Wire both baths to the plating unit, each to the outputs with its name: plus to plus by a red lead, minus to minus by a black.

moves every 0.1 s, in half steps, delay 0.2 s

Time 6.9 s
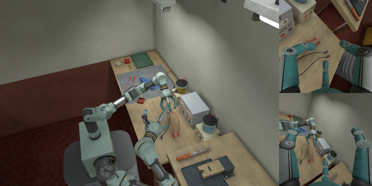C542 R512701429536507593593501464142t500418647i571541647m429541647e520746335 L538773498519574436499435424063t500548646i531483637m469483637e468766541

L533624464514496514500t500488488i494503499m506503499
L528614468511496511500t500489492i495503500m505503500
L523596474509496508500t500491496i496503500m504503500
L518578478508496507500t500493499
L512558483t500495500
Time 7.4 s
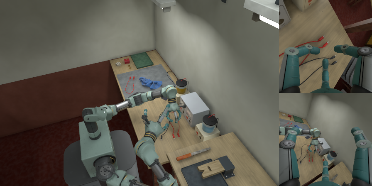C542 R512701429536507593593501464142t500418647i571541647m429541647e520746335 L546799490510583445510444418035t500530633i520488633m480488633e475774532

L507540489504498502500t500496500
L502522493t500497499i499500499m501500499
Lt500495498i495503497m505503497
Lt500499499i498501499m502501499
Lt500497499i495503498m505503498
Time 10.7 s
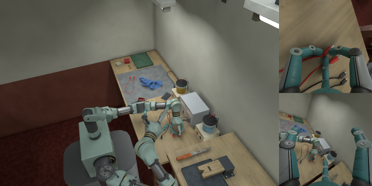C542 R512701429536507593593501464142t500418647i571541647m429541647e520746335 L550820482507585447513447416016t500516632i514493633m486492633e478783523

Lt500496500i496503500m505502500
Lt500501500i496503500m505502500
Lt500499499i497502497m504502497
Lt500497498i494503495m506503495
Li495502496
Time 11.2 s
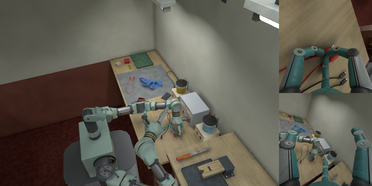C542 R512701429536507593593501464142t500418647i571541647m429541647e520746335 L550820482507585447513447416007t500513632i509495633m490495633e478784523

L497498500t500496499i494503496m506503496
Lm507503496
Lt500498500i493504495m507503495
Lt500497499i492504494m508504494
Li491504493m509504493
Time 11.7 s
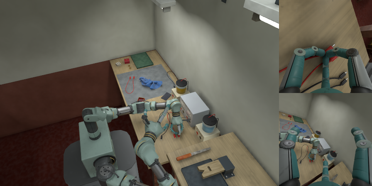C542 R512701429536507593593501464142t500418647i571541647m429541647e520746335 L550820482507585447513447416005t500510630i510495633m490495633e477784523

hold
Lt500498500i490504493m510504493
Lt500498500
hold
hold
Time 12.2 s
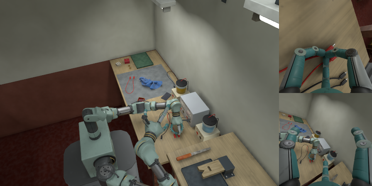C542 R512701428536507593593501464142t500418647i571541647m429541647e520746335 L550820482507585447513447416002t500507629i509497632m491496632e477784523

L499492498500502497500
L500484500
L500470500
L498456501
L496440501500498500500
L495426504500496500500
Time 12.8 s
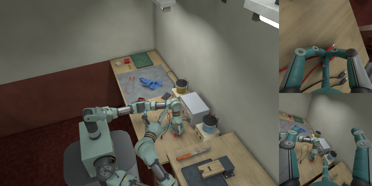C542 R512701429536507593593501464142t500418647i571541647m429541647e520746335 L551818482507585447512447416002t500507629i509497633m491496632e478782524

L488418517499482498500
L482420535497466500500e476492537
L472440555496446498500e456522550
L468464566494434499500e440544553
L464482571493426498500e431554552
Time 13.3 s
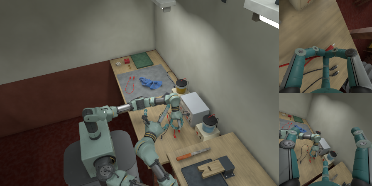C542 R512701428536507593593501464142t500418647i571541647m429541647e520746335 L549803485514584448521446418002t500507629i509497633m491496632e475778530

L464490574495424497500e429556546
L463494575495422497500e427544547
L464496574495422497500e427530547
L464496574495422497500e427512552
L464496571496422495500e430496553
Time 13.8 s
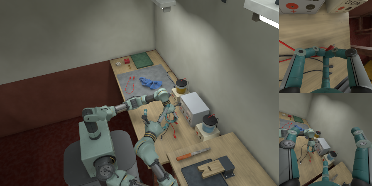C542 R512701429536507593593501464142t500418647i571541647m429541647e520746335 L543800500540582460558443442002t500507629i509497633m491496632e459788541

L464498571498422497500e434486552
L466496570498422494500e440472550
L466496570498422494500e446462548
L469498570498422494500e456448545
L478506573499424496500e467450536
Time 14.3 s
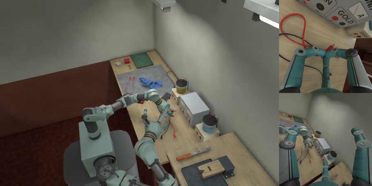C542 R512701429536507593593501464142t500418647i571541647m429541647e520746335 L537800516559580487578440481002t500507629i509497633m491496632e445785552

L492518575499428496500e486450524
L519536564499446496500e505464509
L543550548500466497500e520480497
L553548532e530498487
L554536521e534508481
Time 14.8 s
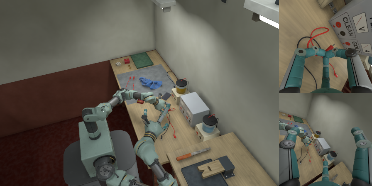C542 R512701429536507593593501464142t500418647i571541647m429541647e520746335 L536804531561578515575437520002t500507629i509497632m491496632e442776557

L544520514
L533508510
L522500505
L514498504e513492494
L508496501
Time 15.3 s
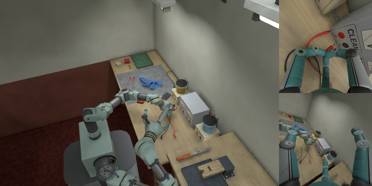C542 R512701429536507593593501464142t500418647i571541647m429541647e520746335 L545810535560578518574437523002t500507629i509497632m491496632e447777554

L503496500500498500500
hold
hold
hold
hold
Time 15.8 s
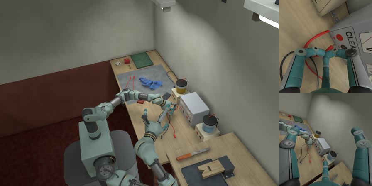C542 R512701429536507593593501464142t500418647i571541647m429541647e520746335 L547810536560578519574437523002t500507629i509497632m491496632e448776554

hold
hold
hold
hold
hold
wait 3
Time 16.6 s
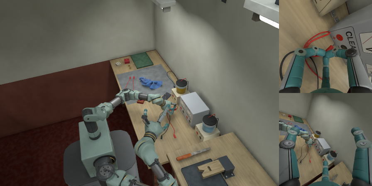C542 R512701429536507593593501464142t500418647i571541647m429541647e520746335 L547810536560578519574437523002t500507629i509497632m491496632e448776554

hold
hold
hold
hold
hold
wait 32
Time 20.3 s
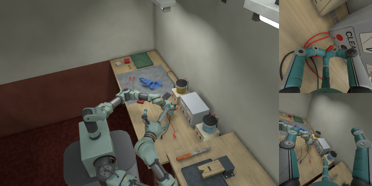C542 R512701429536507593593501464142t500418647i571541647m429541647e520746335 L547810536560578519574437523002t500507629i509497632m491496632e448776554

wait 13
L505498503
L512498506
L519498508500500503500
L522498508
L522498508
L522498508
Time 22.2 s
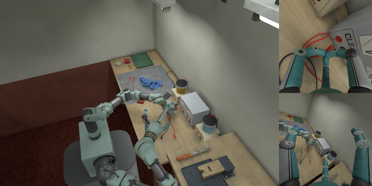C542 R512701429536507593593501464142t500418647i571541647m429541647e520746335 L550810537559579519575438523002t500507629i509497632m491496632e450776552

L519498505
L514496504e515492493
L511496504500500500500e512488496
L510496503e510486497
L510496503e512488496
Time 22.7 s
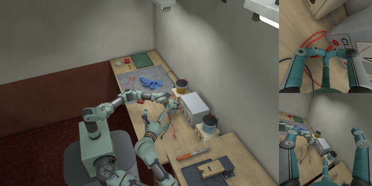C542 R512701429536507593593501464142t500418647i571541647m429541647e520746335 L554810538559579518575438523002t500507629i509497632m491496632e453774551

L510496503
hold
Lt500498499
hold
L500498500
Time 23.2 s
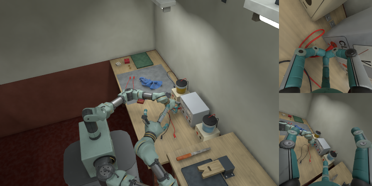C542 R512701429536507593593501464142t500418647i571541647m429541647e520746335 L555810539559579518575438523002t500507629i509497632m491496632e455773551

Lt500499500i491503494m509503494
Lt500500501i492502496m507503496
hold
Li492502495
Lt500499500m508503495
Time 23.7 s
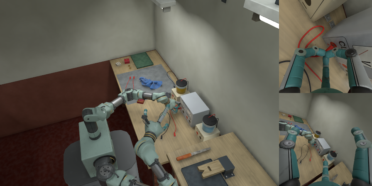C542 R512701429536507593593501464142t500418647i571541647m429541647e520746335 L556810539559579518575438523002t500507630i509497633m491496633e455773551

hold
L503498500
L506498501500500497500
L510496503
L511496504501500494500t500498500i491503494m509504494
L514496504t500498499i490504493m510504493
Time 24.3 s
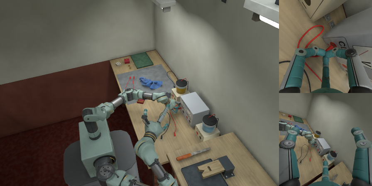C542 R512701429536507593593501464142t500418647i571541647m429541647e520746335 L556811539559579518575438523002t500507630i509497633m491496633e455773550

L514498504502500496500t500497499i489505492m511505492
L512498506502500496500
L511498504
Lm511506492
hold
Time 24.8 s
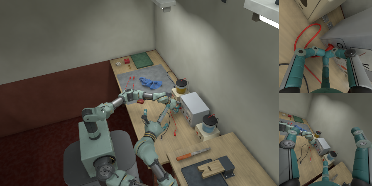C542 R512701429536507593593501464142t500418647i571541647m429541647e520746335 L558810540561577519574436523001t500506629i509496633m491495633e455774550

hold
L502496503
L498496501
L496496501
L493496501
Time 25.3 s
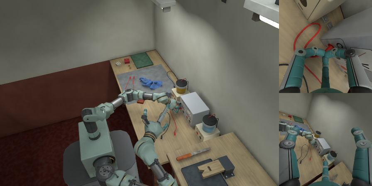C542 R512701429536507593593501464142t500418647i571541647m429541647e520747335 L558810540561577519573436523001t500506630i509496633m491495633e455774550

hold
L494496499
hold
hold
Lt500497498i488505492
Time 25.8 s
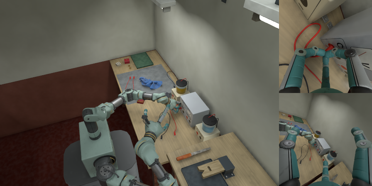C542 R512701429536507593593501464142t500418647i571541647m429541647e520746335 L557810540562577519573436523001t500506630i509497633m491496633e455774551

hold
Lt500498499i490504493m509504493
Lt500504501i497499496m503500496
Lt500511502i505495498m495495498
Lt500513503i508493499m492494499
Lt500511503i509492500m491493500
Lt500505501i508493501m494496501
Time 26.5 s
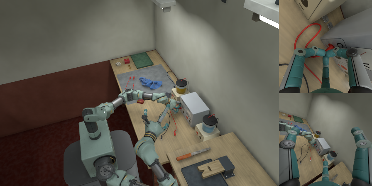C542 R512701429536507593593501464142t500418647i571541647m429541647e520746335 L557810540561577519573436523012t500515632i512494631m488493632e454774551

Li505496501m498499501
Lt500503500i501499500
L500496500i500501500
Li499501500
L500494500t500504502
L499490498
L496484498
L492478496t500504502
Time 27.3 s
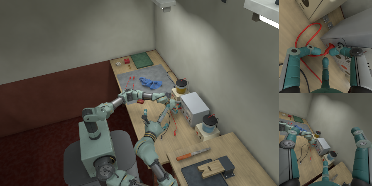C542 R512701429536507593593501464142t500418647i571541647m429541647e520746335 L557810540562577519573436523023t500519631i518490632m483490633e454774551

L486470496t500504502
L477462493
L473458491t500499500
L471460492t500497499
L477468493
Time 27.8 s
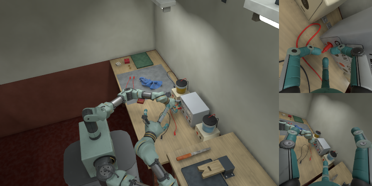C542 R512701429536507593593501464142t500418647i571541647m429541647e520746335 L555805539562576519573436523026t500523634i518490632m483490633e453771552

L483476495
L490484497
hold
hold
hold
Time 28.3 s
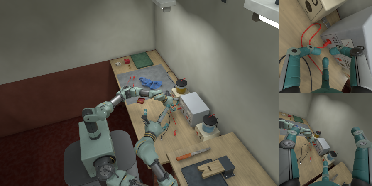C542 R512701429536507593593501464142t500418647i571541647m429541647e520746335 L551800538562576519573436523024t500520633i518490632m483490633e451768554

L486480496
L475462491
L459440487
L448424482500502500500
L441412473498514501500
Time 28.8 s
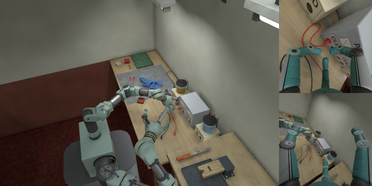C542 R512701429536507593593501464142t500418647i571541647m429541647e520746335 L548796537562576519573436523024t500520633i518490632m483490633e450766555

L440412463500528503500
L454438455500546503500
L473470450499562506500
L492496451499570506500
L503510452499574506500
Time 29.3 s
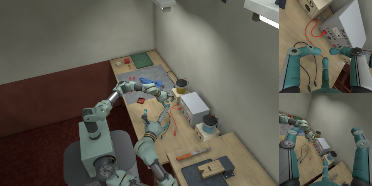C542 R512701429536507593593501464142t500418647i571541647m429541647e520746335 L538782529563578505577437506024t500520633i518489632m483490633e443759559

L509516453501576504500
L510518451501576504500
L510518451501576504500
L510518449502576503500
L510518449502576503500
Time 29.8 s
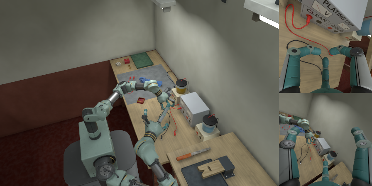C542 R512701429536507593593501464142t500418647i571541647m429541647e520746335 L539785518553580474572441465024t500520633i518489632m483490633e446760558

L510518449504576502500
L512518450504574502500
L510522449504574502500
L511530446504574502500
L511540443506574501500
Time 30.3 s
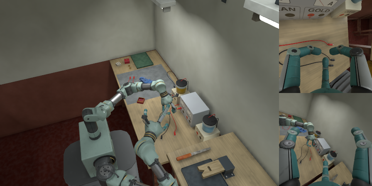C542 R512701429536507593593501464142t500418647i571541647m429541647e520746335 L542790507531582453546443431024t500520633i518489632m483490633e457759552

L513556442506570501500
L512568445506562501500
L510570451503550500500
L506564459503538500500
L502550470502528499500
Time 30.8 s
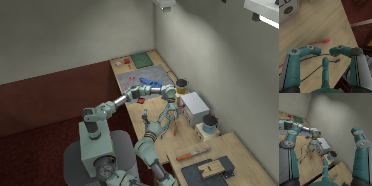C542 R512701429536507593593501464142t500418647i571541647m429541647e520746335 L544802496506584446510446416024t500520633i518489632m483490633e471759540

L500534480502518499500
L499518488502510499500
hold
hold
hold
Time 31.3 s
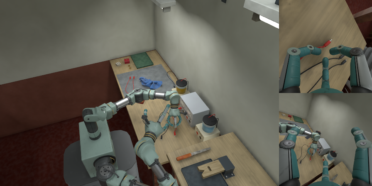C542 R512701429536507593593501464142t500418647i571541647m429541647e520746335 L544809492499585447498447415024t500520633i518489632m483490633e475762535

hold
L498508494500502500500
L499518486
L499530476500504500500
L498534471
L498534471
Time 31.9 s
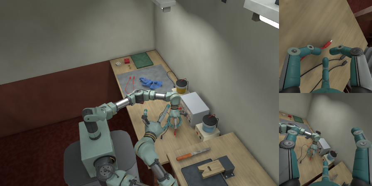C542 R512701429536507593593501464142t500418647i571541647m429541647e520746335 L545812490498585447497447415024t500520633i518489632m483490633e476763533

L497532474
L497526480
L497520487t500496500i497502501m504502500
L497514492t500495500i496502501m505503500
L498508497i496503500
